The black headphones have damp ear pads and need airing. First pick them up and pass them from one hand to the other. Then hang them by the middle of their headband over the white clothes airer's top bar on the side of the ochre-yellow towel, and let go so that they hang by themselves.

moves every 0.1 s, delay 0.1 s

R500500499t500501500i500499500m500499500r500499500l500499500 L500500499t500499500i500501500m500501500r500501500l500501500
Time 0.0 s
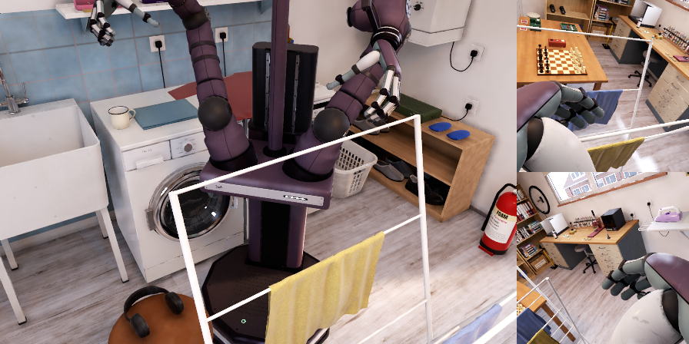C532 R423556501568554450440501420114t515476637i521609641m504609641r487610636l472611618e445573616 L549578449431567471452489587114t515524637i521391641m504391641r487390636l472389618e606571570

R504501489498497502500t500511502i500488500m500488500r500488500l501490503 Lt500489502i500512500m500512500r500512500l501510503
R510504472496493505500t500513502l501488502 Lt500487502l500512502
R517508455493488508500t500516501i500489500m500488500r500488500l500486501 Lt500484501i500511500m500512500r500512500l500514501
R521513442491484510500t500513500i500488500m500488500r500488500l500489500 L500500499t500487500i500512500m500512500r500512500l500511500
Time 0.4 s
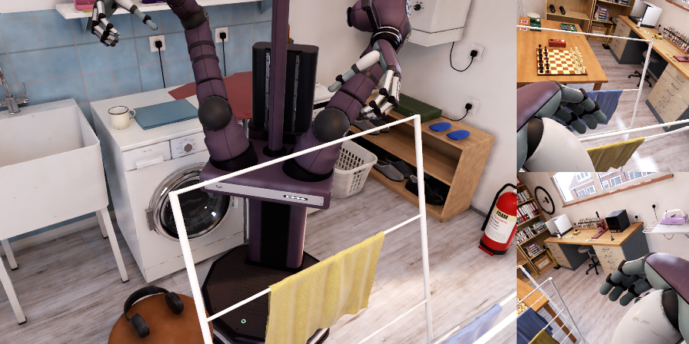C532 R425557495569555452445496416091t515490640i521597641m504597641r487597636l473597621e441572613 L549578449431567470452489587091t515510640i521403641m504403641r487403636l472403621e606571570

R522518439490482511500t500512500i500488500m500488500r500488500l500489500 Lt500488500i500512500m500512500r500512500l500512500
R521523440489481512500t500505500i500488500m500488500r500489500l500495500 Lt500495500i500512500m500512500r500511500l500505500
R519527444488482513500t500504500i500495500m500495500r500495500l500496500 Lt500496500i500505500m500505500r500505500l500504500
R516531449488482513500t500501500i500499500m500500499r500496500l500497500 Lt500499500i500501500m500499500r500504500l500503500
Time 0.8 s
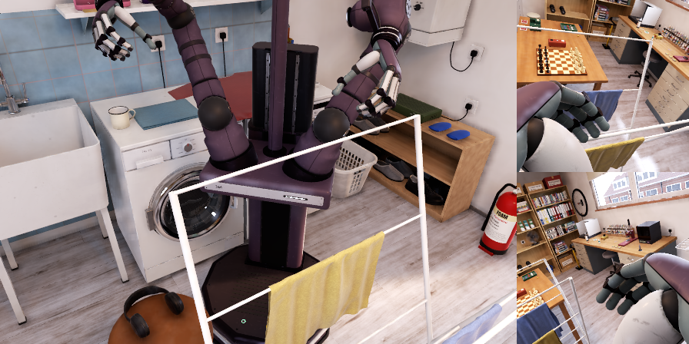C532 R432563477570559460465480408066t515501640i521582641m504582641r488583636l473587621e430569603 L548578449431567471452489587066t515499640i521418641m504418641r488417636l472414621e606571570

R513535454488482513500t500509500i500496499m500499499 Lt500491500i500503499m500501499
R511539459488481512500t499500500i500499500m500499500r500499500 Lt500500501i500501500m500501500r500501500l500501500
R508543463488481512500t500508500i500494499m500496500 Lt500493500i500506500m500504500
R506546467489481512500t500498500i500499500m500500501 Lt500502499i500501500m500500501
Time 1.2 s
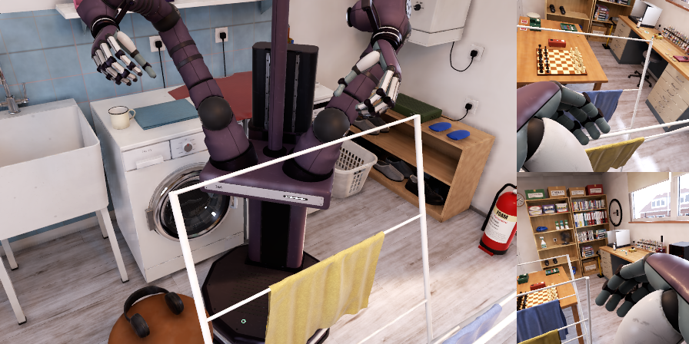C532 R435573465570563466485467407061t515505640i521580640m504582640r488581636l473584621e423568595 L549578449431567471452489587062t515495640i521419640m504418640r488419636l472416621e606571571

R504549471489481513500t500497500i500501500m500499500e468507465 Lt500493500i500504500m500502500
R502551475488481513500 Lt500504500i500497500m499500500
R501554480488481513500t500498500 Lm500501500
R499556483488481513500 Li500497500
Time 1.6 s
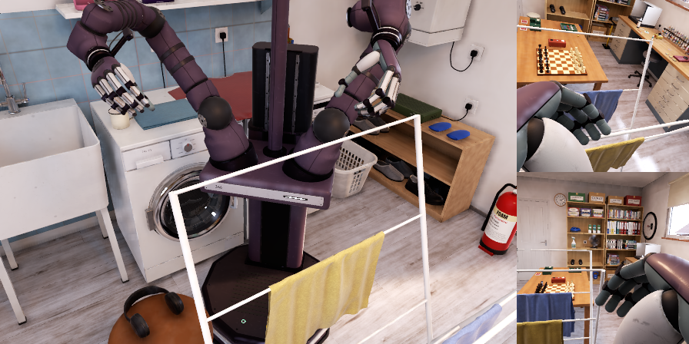C532 R436591455567570473513454412062t515503640i521580640m504580640r488582636l473584621e410571581 L548578449431567471452489587060t515495640i521420640m504420641r488418636l472416621e606571570

R497559487489481513500
R495561489489481513500 Lm500499500
R494563492489481513500
R493564495488481513500
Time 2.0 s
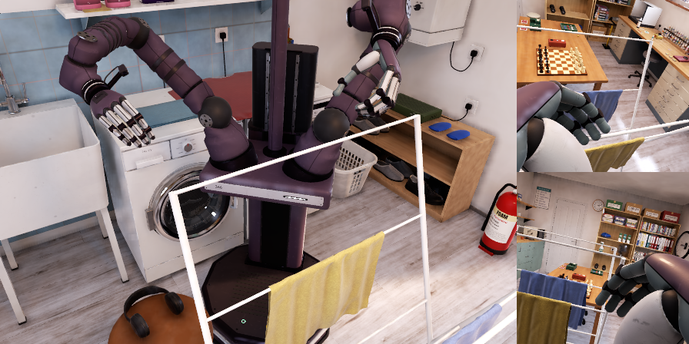C532 R435611452562575478537447424062t515503640i521580640m504580640r488582636l473584621e399579572 L548578448431567471452489587062t515496640i521419640m504419641r488418636l472416621e606571571

R492566498488481513500
R492567501488481513500
R491568503489481513500
R491569506489481513500
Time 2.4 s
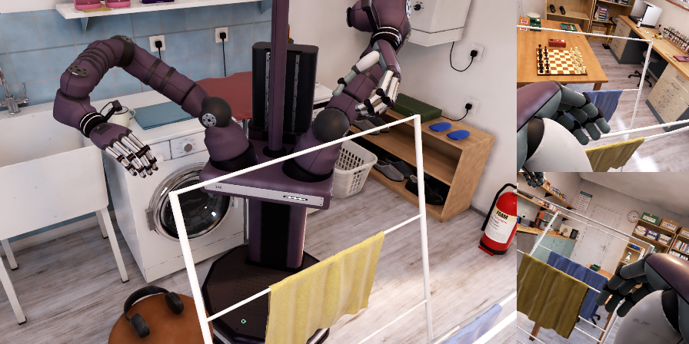C532 R432632452555581480559445441062t515503640i521580640m504580640r488582636l473584621e388592565 L548578448431567471452489587062t515496640i521419640m504419641r488418636l472416621e606571570

R490569507489481513500
R489570509489481514500
R488569511489481514500
R488569512489481514500
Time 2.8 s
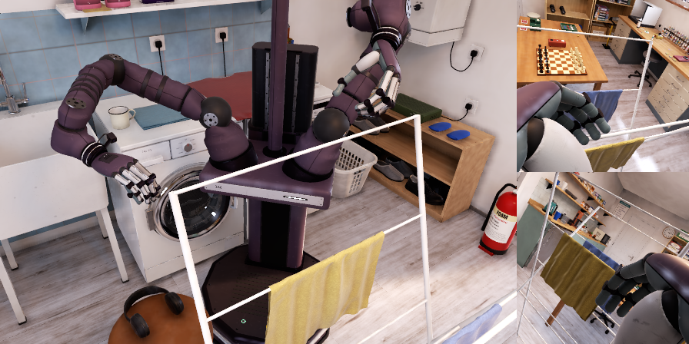C532 R428654454548586480577449462062t515503640i521580640m504580640r488582636l473584621e381605561 L548578448432567471452489587062t515496640i521419640m504419641r488418636l472416621e606571570

R488569513489480513500
R489569514489480513500e490533491
R489569515489480513500e492530493
R490568516489481513500e493529493
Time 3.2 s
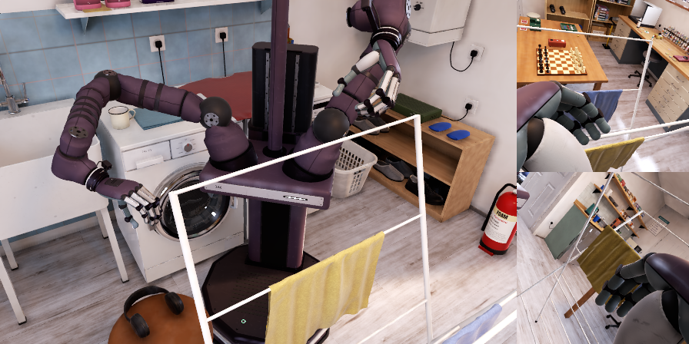C532 R423677458540589479589457486062t515503640i521580640m504580640r488582636l473584621e378616558 L548578448432567471452489587062t515496640i521419640m504419641r488418636l472416621e606571570

R490566517489481513500e494528495
R490565517489481513500e495527496
R491563517489481514500e496525496
R492562517488481514500e497523497
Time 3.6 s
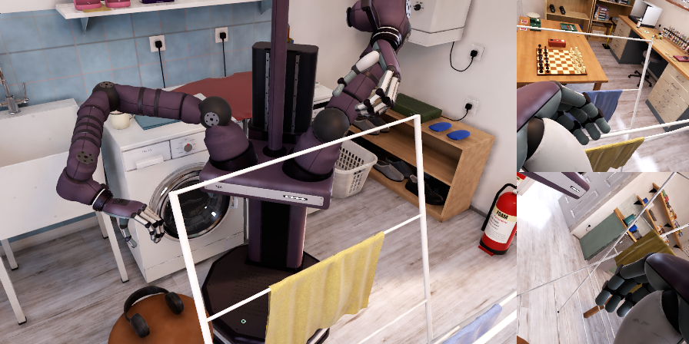C532 R420698463532591475595469510062t515503640i521580640m504580640r488582636l473584621e376625557 L548578448431567471452489587062t515496640i521419640m504419641r488418636l472416621e606571571

R493560517488480514500e498521498
R494558516489480513500e499518498
R495555515489480513500
R496552514489481513500
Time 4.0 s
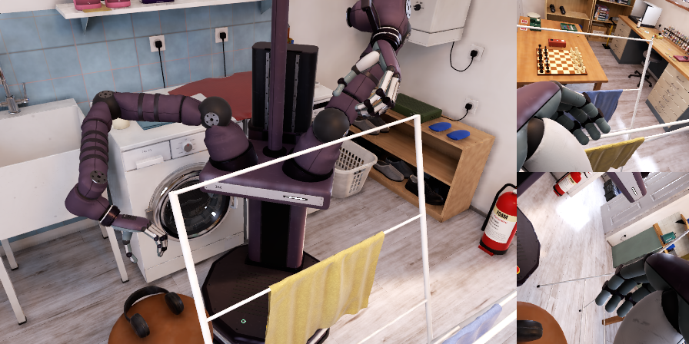C532 R417717468525592470593485533062t515503640i521580640m504580640r488582636l473584621e375632556 L548578448432567471452489587062t515496640i521419640m504419641r488418636l472416621e606571570

R498550514489481513500
R499547513489481514500
R501544511489481514500
R503541509489481513500
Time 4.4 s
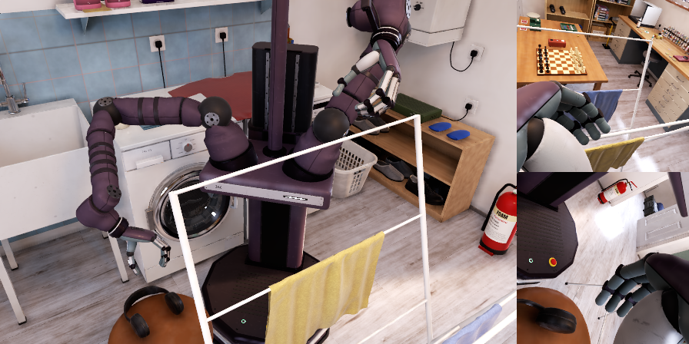C532 R416732471519591463585503553062t515503640i521580640m504580640r488582636l473584621e375637556 L548578448432567471452489587062t515496640i521419640m504419641r488418636l472416621e606571570

R503531507491484511500
R503519505
hold
hold
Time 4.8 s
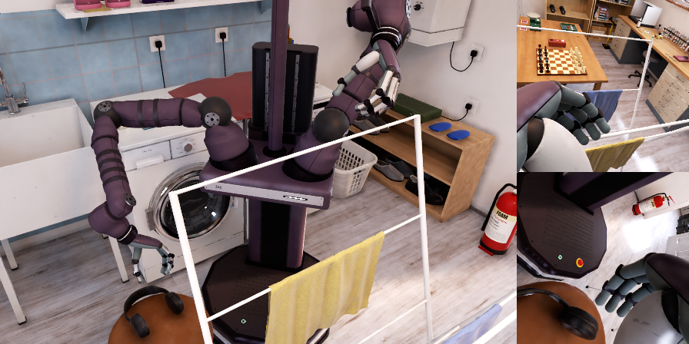C532 R417740473516589458576515563062t515503640i521580640m504580640r488582636l473584621e375639555 L548578448432567471452489587062t515496640i521419640m504419641r488418636l472416621e606571570

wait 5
L502499501
hold
hold
hold
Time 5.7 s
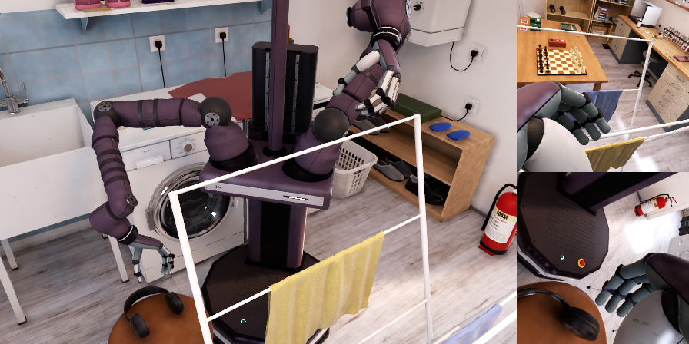C532 R417740473516589458576516563062t515503640i521580640m504580640r488582636l473584621e375639555 L549578449431567471452489587062t515496640i521419640m504419641r488418636l472416621e606571571

R503502500
R514516501499500500500
R527532500
R533547496
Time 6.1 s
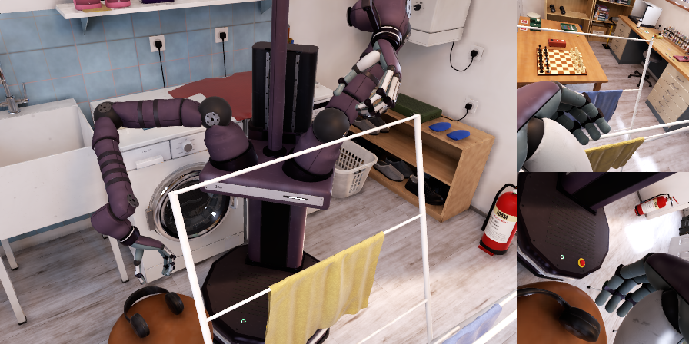C532 R420744473516589458576516563062t515503640i521580640m504580640r488582636l473584621e375641554 L549578449431567471452489587062t515496640i521419640m504419641r488418636l472416621e606571571

R532553491e506537473
R525550489e507535473
R519542489
R512527493
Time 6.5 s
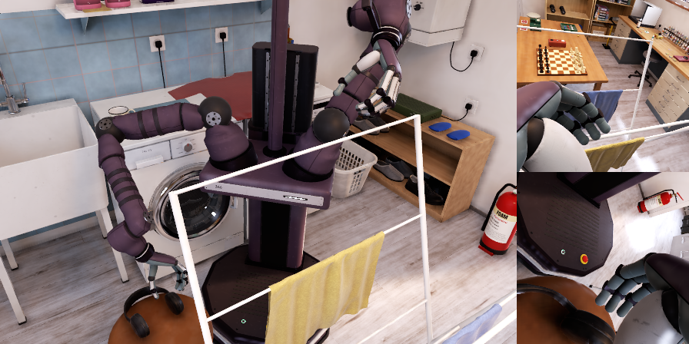C532 R428760470516589458576516563062t515503640i521580640m504580640r488582636l473584621e377653546 L549578448432567471452489587062t515496640i521419640m504419641r488418636l472416621e606572571

R506514496
hold
hold
hold
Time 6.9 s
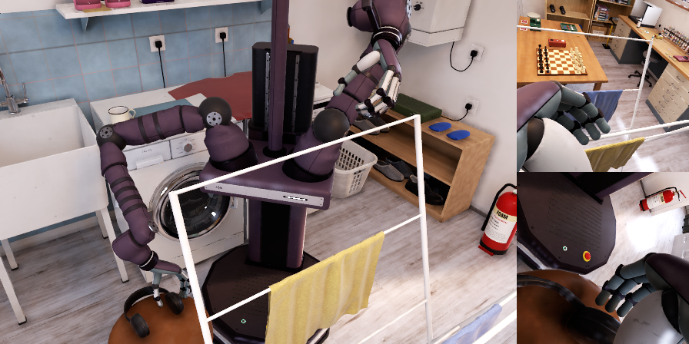C532 R430764469516589457576516563062t515503640i521580640m504580640r488582636l473584621e378655544 L549578449431567471452489587062t515496640i521419640m504419641r488418636l472416621e606572570

hold
Rt500505500i500495500m500495500r500495500l500496500
hold
Ri500495500m500496500r500495500l500495500
Rt500502500i500496500m500496500r500495500l500495500
Ri500496500m500496500r500495500l500495500
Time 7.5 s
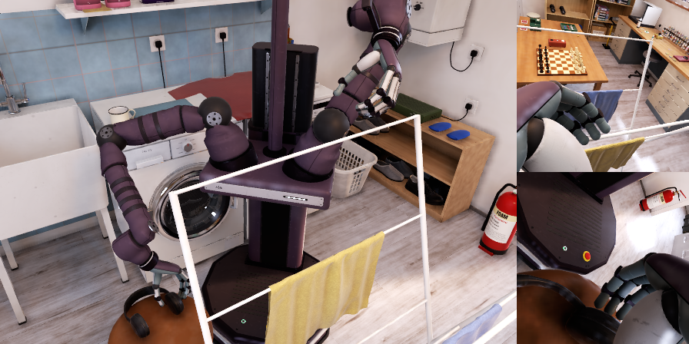C532 R430764469516589457576516563051t515508640i521575640m504575640r488576636l473579621e378655544 L549578449431567471452489587062t515496640i521419640m504419641r488418636l472416621e606572571

Rt500502500i500496501m500496501r500495500l500495500
Rt500503500i500496501m500496501r500495500l500495500
Rt500503500i500495500m500495500r500495500l500495500
Rt500504500i500494500m500494500r500495500l500495500
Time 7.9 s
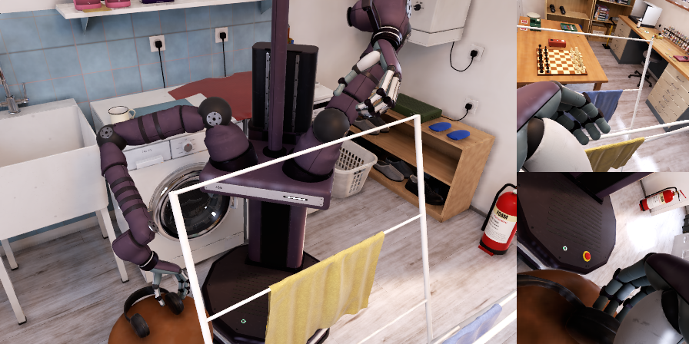C532 R430764469516589457576516563044t515510640i521570641m504570641r488570636l473573621e378655544 L549578449431567471452489587062t515496640i521419640m504419641r488418636l472416621e606572571

Rt500504500i500494500m500499500r500495500l500495500
Rt500505500i500494500r500495500l500495500
Rt500505500i500497500r500495500l500495500
Rt500505500i500500499r500495500l500495500
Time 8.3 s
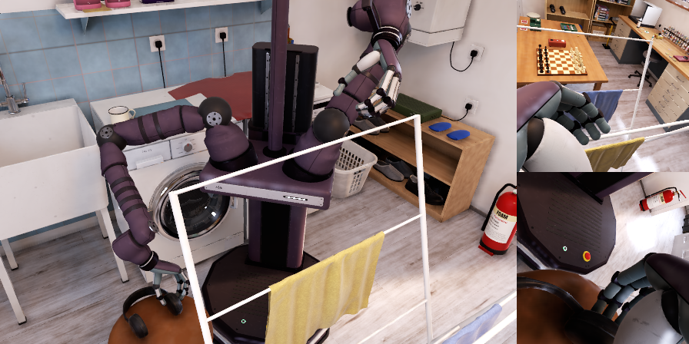C532 R430764469516589458576516563034t515516640i521562641m504568641r488562636l473566621e378655544 L549578449431567471452489587062t515496640i521419640m504419641r488418636l472416621e606572571

Rt500507499i500495498m500497499
Rt501519496i499487496m500493498r500497499
Rt502530491i499482493m500491496r501495498
R501490500t502532490i499481493m500493497r501494498 L499498502
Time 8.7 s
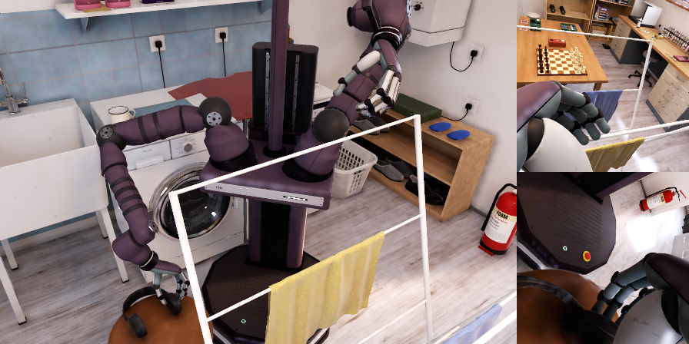C532 R430764469516589457576516563029t516519640i521562641m504563640r487560636l473561621e378655544 L549578449431567471452489587062t515496640i521419640m504419641r488418636l472416621e606572571

R502472500t502533490i498478492m500492498l500497500 L496495504499501500500
R503453498502502499500i498478492 L492491507
R505440498505507496500t500532490 L490489510498502500500
R506435496509512494500i499477491 L487486511498503500500
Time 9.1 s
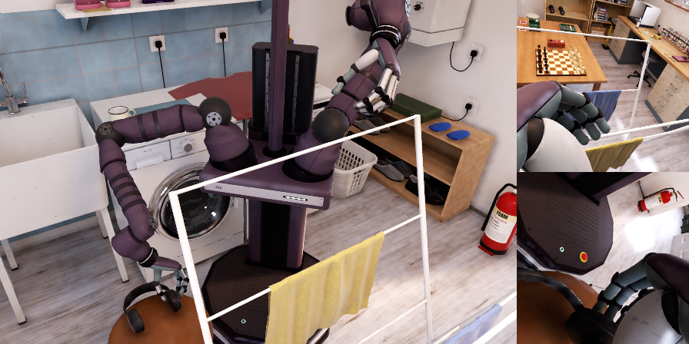C532 R430755468517589458577515562027t518520640i521562641m504562640r488558636l473559621e377649545 L547577450431566471453490588062t515496640i521419640m504419641r488418636l472416621e606572571

R507434496512515492500 L486485512498503500500
R508433494514517491500e498467502 L484484513498503500500
R509432494515518490500t498533489 L484484513497503500500
R510431494516518489500 L483483514497504500500
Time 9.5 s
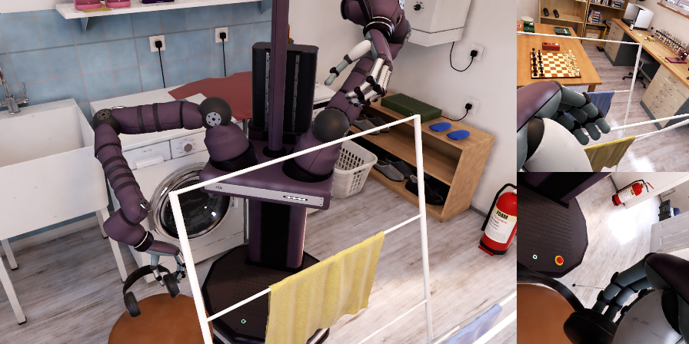C532 R432735467518593467587501550027t518519640i521562641m504562640r488558636l473558621e376639547 L542572453431566471455492589062t515496640i521419640m504419641r488418636l472416621e607572571

R510430494516518489500 L484483514497504500500
R511429494515518489500 L483483513497504500500
R511428493515518490500 L483484513497504500500
R512427493515518490500 L483484513497504500500
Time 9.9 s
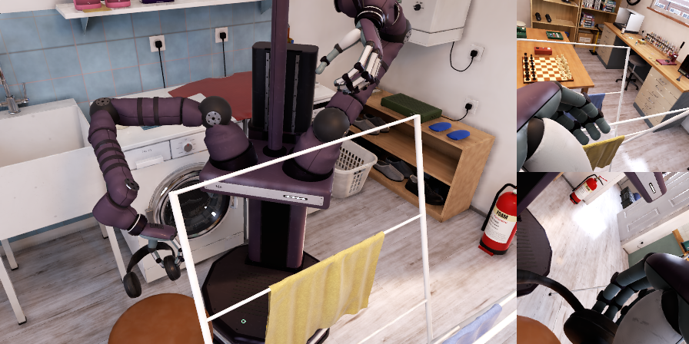C532 R436713466524595479594483530027t517519639i521561641m504562640r488558636l473558621e376630548 L537567457430565472459495591062t515496640i521419640m504419641r488418636l472416621e607571571

R513426493515518490500e504466504 L483484513497504500500e503502496
R513425493516518489500e506464503 L483484513496504500500
R513425492515519489500e507464504 L482485513496505500500
R514425492515518489500 L482485514496505500500
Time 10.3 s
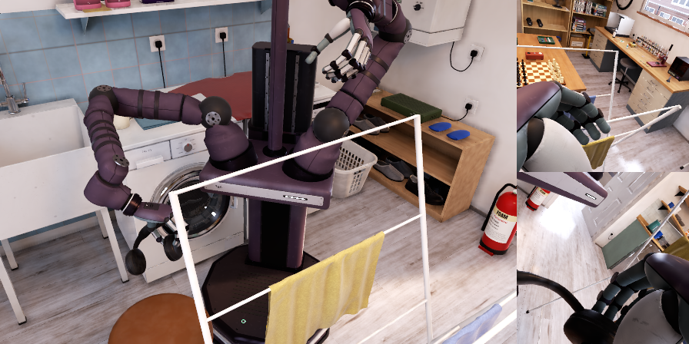C532 R439693465530595489595471510027t516519639i521561641m504562640r488558636l473558621e377622549 L532563460429564472462498593062t515496640i521419640m504419641r488418636l472416621e607572570

R514425492515518490500 L482486513496505500500
R514425492515518490500t499533490i498479492 L481486513496505501500
R514425492515518490500 L481486513496506501500
R514426492515518490500 L480487513495506500500
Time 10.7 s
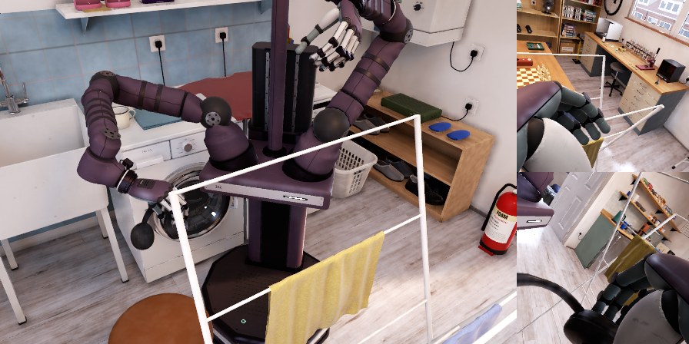C532 R444667462540591498590460483027t515519640i520561641m504562640r488559636l473558621e380608552 L525558465427563474468503595062t515496640i521419640m504419641r488418636l472416621e607571569

R514426492515518490500 L480488513495506500500
R514426492516518490500 L479489512495506500500
R515426492516518489500 L479490512495507500500
R515426492516518489500 L478491511495507500500
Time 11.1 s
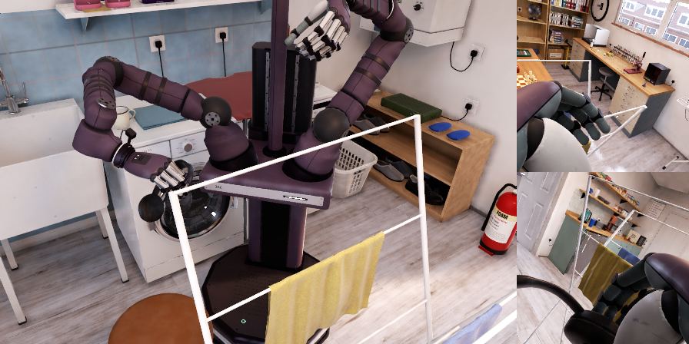C532 R448647460549587503581456462027t515519640i520561641m504562640r488559636l473558621e383600554 L519554468426562475474507596062t515496640i521419640m504419641r488418636l472416621e607571568

R515426492515518489500e523461510 L478492511494507500500
R515427492515518490500 L477493511494507500500
R514428491515519490500 L477495511494507500500
R515429491516519489500 L476497510494507500500
